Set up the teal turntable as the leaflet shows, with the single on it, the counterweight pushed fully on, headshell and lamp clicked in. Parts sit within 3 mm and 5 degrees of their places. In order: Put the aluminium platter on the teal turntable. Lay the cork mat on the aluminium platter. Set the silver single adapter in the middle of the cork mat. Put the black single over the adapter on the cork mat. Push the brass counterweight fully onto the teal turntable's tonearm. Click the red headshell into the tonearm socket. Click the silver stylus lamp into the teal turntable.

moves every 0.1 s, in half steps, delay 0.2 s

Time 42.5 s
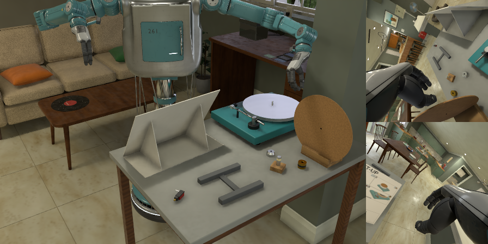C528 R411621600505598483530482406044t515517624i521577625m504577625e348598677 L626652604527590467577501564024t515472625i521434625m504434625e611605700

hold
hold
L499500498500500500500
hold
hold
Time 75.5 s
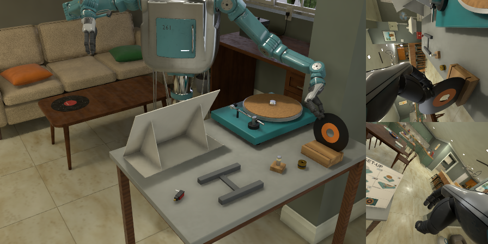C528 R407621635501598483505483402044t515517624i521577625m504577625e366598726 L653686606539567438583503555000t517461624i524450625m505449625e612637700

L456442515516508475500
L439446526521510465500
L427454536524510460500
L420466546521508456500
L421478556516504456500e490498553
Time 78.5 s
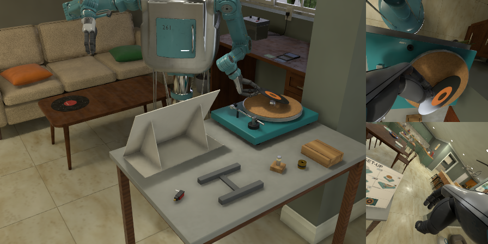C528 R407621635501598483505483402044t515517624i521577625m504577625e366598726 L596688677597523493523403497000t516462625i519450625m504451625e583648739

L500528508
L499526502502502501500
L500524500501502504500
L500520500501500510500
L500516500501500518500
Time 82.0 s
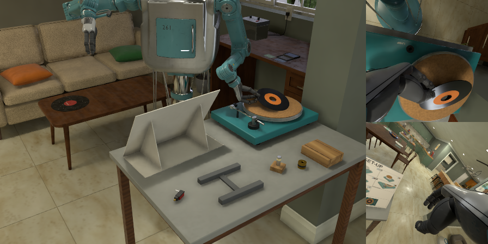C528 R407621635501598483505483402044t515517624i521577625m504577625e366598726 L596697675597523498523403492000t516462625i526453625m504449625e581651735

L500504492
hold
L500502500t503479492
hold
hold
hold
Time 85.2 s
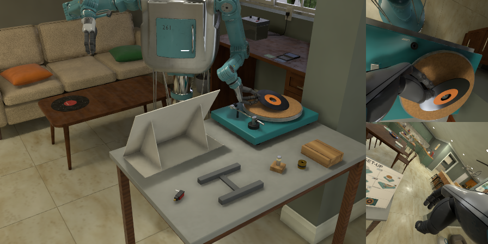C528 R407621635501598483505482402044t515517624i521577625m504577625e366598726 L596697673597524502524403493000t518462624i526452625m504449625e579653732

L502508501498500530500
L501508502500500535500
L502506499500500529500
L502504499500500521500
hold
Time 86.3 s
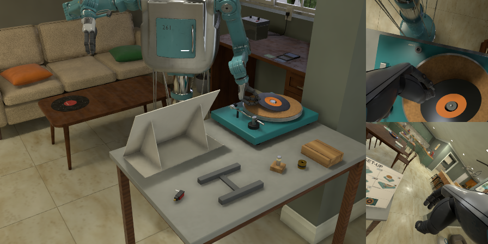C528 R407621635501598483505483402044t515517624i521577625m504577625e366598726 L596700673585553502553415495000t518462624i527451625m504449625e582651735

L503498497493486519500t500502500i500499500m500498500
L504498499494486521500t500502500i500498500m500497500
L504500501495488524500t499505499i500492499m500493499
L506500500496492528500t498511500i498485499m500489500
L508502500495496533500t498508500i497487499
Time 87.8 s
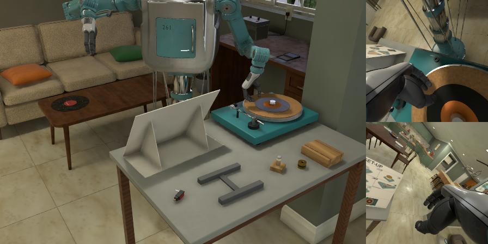C528 R407621635501598483505483402044t515517624i521577625m504577625e366598726 L594692671545589505588455516022t516472624i521435626m504435625e588647738

L590486457471440479500
L600498456470434475500e489510491
L601502454468434476500e492512486
L601508454467434474500e489514478
L601514454469434473500e491516469
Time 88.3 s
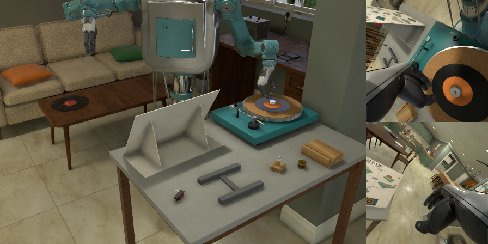C528 R407621635501598483505483402044t515517624i521577625m504577625e366598726 L616686661554583510559453566022t516472624i521435626m504435625e586649735

L599520454469434473500e483522455
L601526452467434474500e489522447
L601532452467434474500e484524432
L601536452469436473500
L597540453470438475500
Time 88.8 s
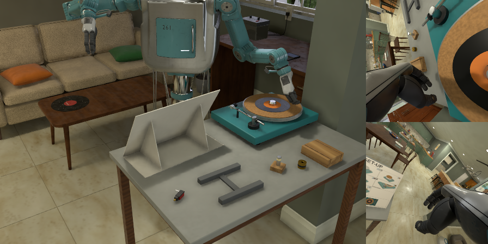C528 R407621635501598483505482402044t515517624i521577625m504577625e366598726 L640690651561576522505468595022t516472624i521435626m504435625e584653726

L587542456472444477500
L565534466480456481500
L543524477486472487500
L521512488493486492500
hold
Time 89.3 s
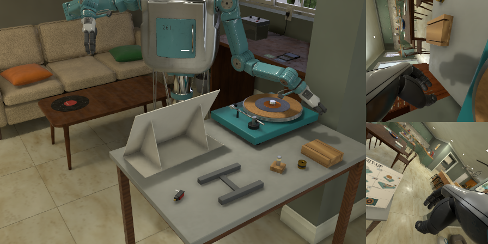C528 R407621635501598483505483402044t515517624i521577625m504577625e366598726 L664699640560571537452495587022t516472624i521435626m504435625e579657700

hold
L500500500500502500500
hold
hold
hold
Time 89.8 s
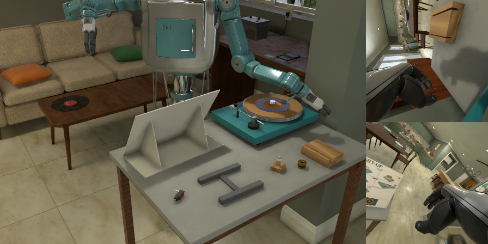C528 R407621635501598483505483402044t515517624i521577625m504577625e366598726 L667701639560571538446500584022t516472624i521435626m504435625e579657695

B500501493
B499505479
B497508464
B496511452
B496514442
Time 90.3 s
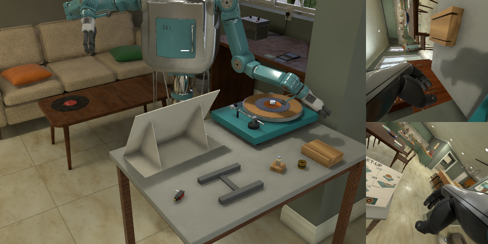C528 R405622637501598483502483402044t515517624i521577625m504577625e367598729 L665701634561571536449500586022t516472624i521435626m504435625e579657693

B496516434
B496517429
B496517428
B496516430
B496515435
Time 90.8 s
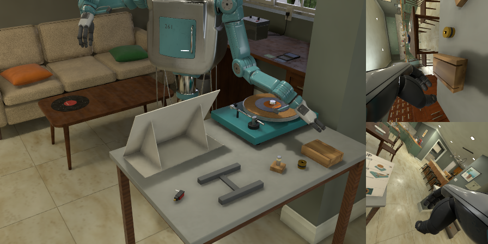C528 R395621661497598483480482404044t515517624i521577625m504577625e378598760 L648701600567571522470500595022t516472624i521435626m504435625e577657677

B496513443
B497510453
B498507466
B499504481
hold
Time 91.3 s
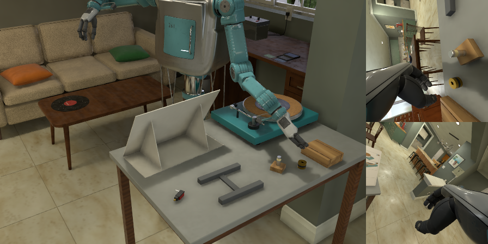C528 R391621688493598484458482411044t515517624i521577625m504577625e397598787 L622701569571571506492500600022t516472624i521435626m504435625e571657660

hold
hold
hold
L501520502t500501500i500499500m500499500
L502540501t500507500i500493500m500493500
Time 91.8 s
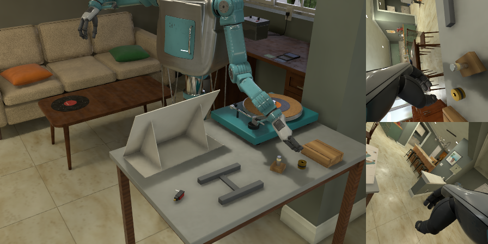C528 R391621692492598484455483412044t515517624i521577625m504577625e400598791 L618701565571571503496500600022t516472624i521435626m504435625e570657658

L502548501500502500500t500512500i500488500m500487500
L501542502t500512500i500488500m500488500
L501526502
L501510502
hold
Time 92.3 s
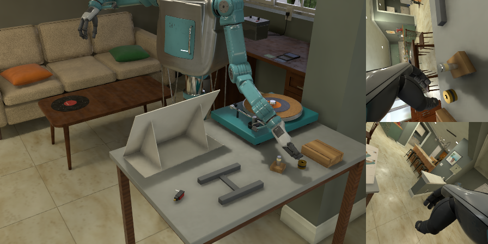C528 R391621692492598484455483412044t515517624i521577625m504577625e400598791 L618709566571571503497500600044t515482625i521424626m504423626e570656657

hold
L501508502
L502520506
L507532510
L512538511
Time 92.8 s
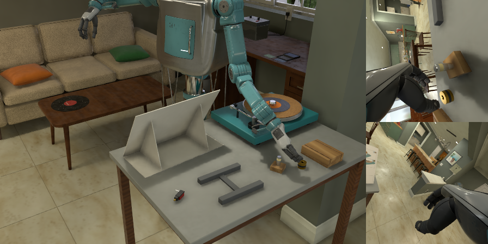C528 R391621692492598484455482412044t515517624i521577625m504577625e400598791 L618712566571571502497500600050t515486624i521421626m504421626e570656657

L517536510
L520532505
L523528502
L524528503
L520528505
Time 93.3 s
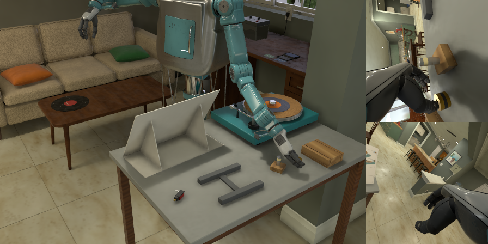C528 R390621692492598484455482412044t515517624i521577625m504577625e400598791 L623720568571570502497500600051t510487624i521421626m504421625e572655654

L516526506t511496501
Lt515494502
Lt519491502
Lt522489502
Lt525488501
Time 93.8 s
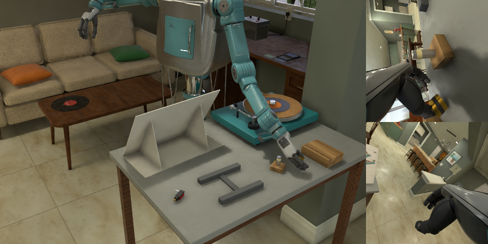C528 R390621692492598484455482412044t515517624i521577625m504577625e400598791 L626722568572570503497499600057t502492623i521421626m504421625e573654651

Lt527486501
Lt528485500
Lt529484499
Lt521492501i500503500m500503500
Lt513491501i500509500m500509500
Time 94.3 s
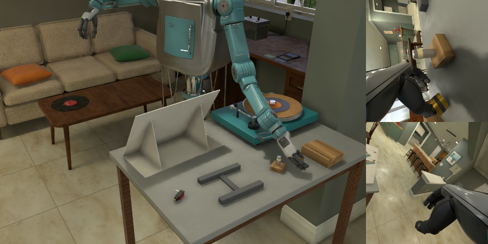C528 R390621692492598484455482412044t515517624i521577625m504577625e400598791 L626722568572569504497498600056t505491623i521421626m504421625e573654651

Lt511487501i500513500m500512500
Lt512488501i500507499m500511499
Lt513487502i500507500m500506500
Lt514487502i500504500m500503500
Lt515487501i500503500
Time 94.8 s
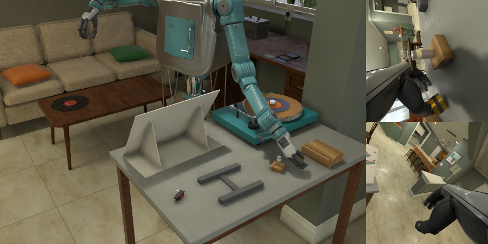C528 R390621692492598484455482412044t515517624i521577625m504577625e400598791 L626722568572570503497498600039t501487623i521432625m504434625e573654651

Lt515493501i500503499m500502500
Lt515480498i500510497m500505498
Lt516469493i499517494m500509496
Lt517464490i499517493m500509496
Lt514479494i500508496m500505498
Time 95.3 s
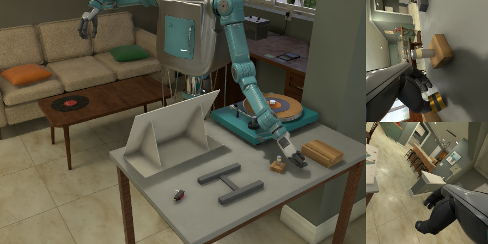C528 R390621692492598484455482412044t515517624i521577625m504577625e400598791 L626723568572570503497499600011t502469621i521446623m504441623e573654651

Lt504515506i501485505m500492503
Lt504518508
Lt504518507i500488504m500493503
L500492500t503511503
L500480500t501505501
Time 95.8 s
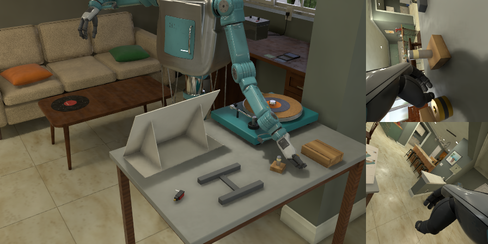C528 R391621692492598484455482412044t515517624i521577625m504577625e400598791 L626724568571571502497500600016t514468624i521438625m504437625e573654652

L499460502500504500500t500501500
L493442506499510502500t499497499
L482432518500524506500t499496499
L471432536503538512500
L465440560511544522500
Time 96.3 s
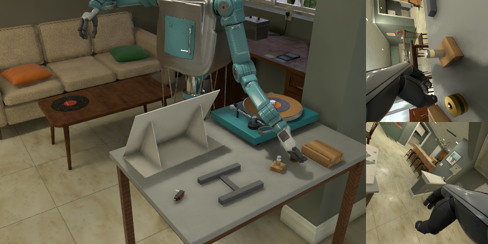C528 R391621691492598484455483412044t515517624i521577625m504577625e400598791 L624713570569572496505500600022t516472625i521436626m504436625e578656663

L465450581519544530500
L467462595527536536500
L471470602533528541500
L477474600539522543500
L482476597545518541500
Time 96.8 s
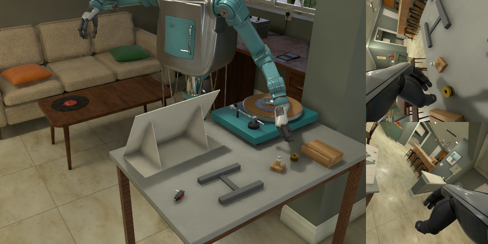C528 R391621692492598484455482412044t515517624i521577625m504577625e400598791 L615701588548587489538491592021t515471625i521436626m504436625e601647684

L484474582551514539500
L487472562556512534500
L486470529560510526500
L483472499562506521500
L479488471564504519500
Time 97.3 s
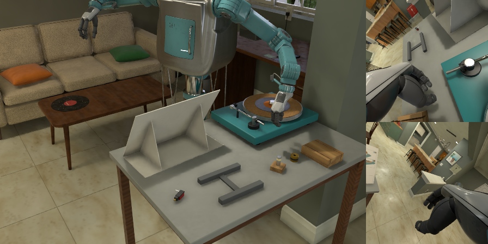C528 R391621692492598484455482412044t515517624i521577625m504577625e400598791 L609695611518595525557470576021t515471625i521436626m504436625e619628687

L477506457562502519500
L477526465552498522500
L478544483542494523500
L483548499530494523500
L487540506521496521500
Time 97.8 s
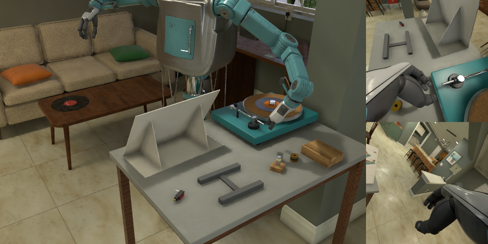C528 R391621691492598485455483412044t515517624i521577625m504577625e400598791 L602696606502572570568448552021t515471625i521436626m504436625e617624653

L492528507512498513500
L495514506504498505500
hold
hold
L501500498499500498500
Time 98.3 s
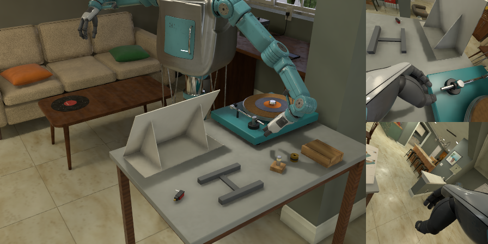C528 R391621691492598484455483412044t515517624i521577625m504577625e400598791 L599702608491561579573450547021t515471625i521436626m504436625e604629638

L504502493495496491500t500505500i500494500m500494500
L508504485490490480500t500511500i500489500m500489500
L514506475482482466500t500514500i500486500m500486500
L519506465474476453500
L522508460469470444500
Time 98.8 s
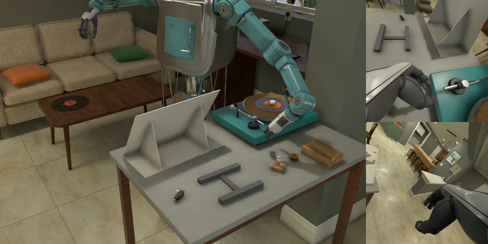C528 R391621692492598484455483412044t515517624i521577625m504577625e400598791 L601704605495568573562444556041t515481625i521425626m504425626e609628644

L521508456467468443500
L520510455466468441500
L520510455466470441500
L518512455466470441500e493508498
L520512455466468441500e478524488
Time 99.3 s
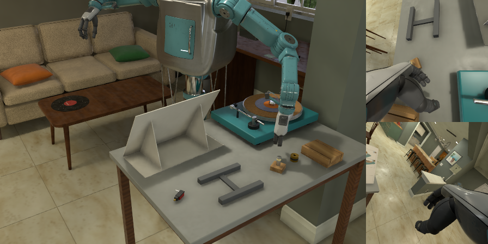C528 R391621692492598484455483412044t515517624i521577625m504577625e400598791 L607706594515582555517443581051t515486625i521420626m504420626e616624651

L520514455466468439500
L520514455466468439500
L520514455468470441500
L519512459472472446500
L514510469478478459500
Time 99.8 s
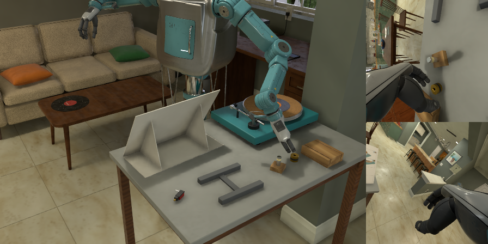C528 R391621692492598484455483412044t515517624i521577625m504577625e400598791 L613709581546580538468475591051t515486625i521420626m504420626e609631647

L506506479485486471500
L504504491493492483500
hold
hold
hold
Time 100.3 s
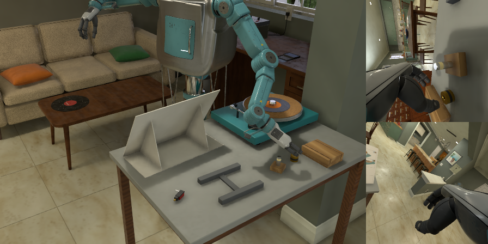C528 R391621692492598484455483412044t515517624i521577625m504577625e400598791 L616711575562570535452499587051t515486625i521420626m504420626e594639640

L499508504
L500518508
L501530512
L504538515
L511538518
L517532516
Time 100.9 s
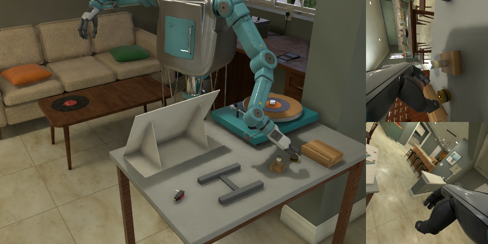C528 R391621692492598484455483412044t515517624i521577625m504577625e400598791 L616714576562570535452499587051t515486625i521420626m504420626e592640640

L518528513
L518524511
L515518508
L510512505
L505506503
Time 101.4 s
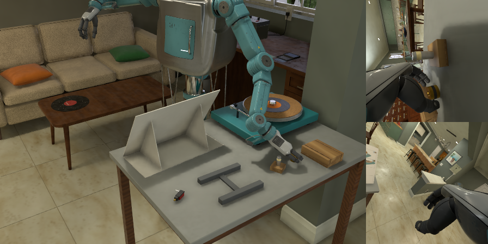C528 R391621692492598484455483412044t515517624i521577625m504577625e400598791 L620723580562570535451499587051t515486625i521420626m504420626e590643641

hold
hold
Lt500492500i500506500m500506500
Lt500487500i500511500m500512500
Lt500487500i500512500m500512500
Lt500496499i500503499m500502499
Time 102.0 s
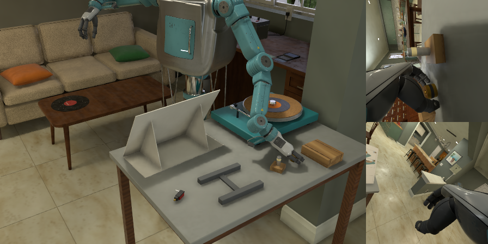C528 R391621692492598484455483412044t515517624i521577625m504577625e400598791 L621725581562570535452499587048t515484625i521422626m504422626e589643641

Lt501485496i500510497m500504498
Lt502474491i499517495m500508497
Lt503473491i499518495m500509497
Li499519494m500509497
L500494500
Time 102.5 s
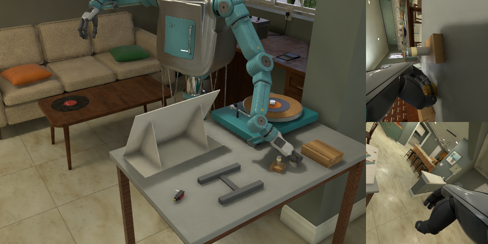C528 R391621692492598484455483412044t515517624i521577625m504577625e400598791 L622725581562570535452499587027t515473624i521431625m504432625e589643641

L500484500t503473490
L500470500501502502500
L497456505504504507500t502474491i500518495
L493450512509508516500t502473490i500520494
L487456520517514530500t503470488i500522493m501510497
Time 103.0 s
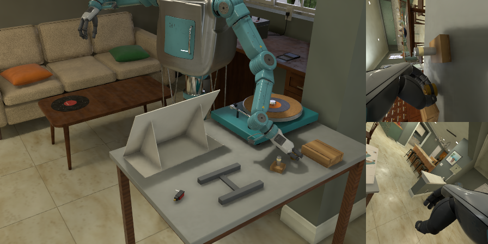C528 R391621691492598484455483412044t515517624i521577625m504577625e400598791 L621719581561571535453497588026t516473624i521431625m504432625e596640644

L483466526522522541500t503468487i499523492
L477476530527526548500t503467486m501511496e569438522
L474480533530528554500t503469487e557440517
L474482533531528556500t503470488i498522493m500510496
L474482533531528556500t503471489i498521493
